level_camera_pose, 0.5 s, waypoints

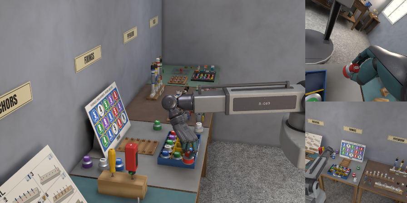R 151 716 1218, 0 100 0, 64 0 -77, 25, tips 15 26 122, 24 66 123, 6 67 123, -8 28 66, -17 31 57. Base. Camera 1639, 0 36 93, 100 1 0
R538679555500600500564500423025t500500500i500500500m500500500r500500500l500500500 B500500500

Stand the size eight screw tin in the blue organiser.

R543679580500600500503500400011t502515496i499491498m500493498r500500498l501500501
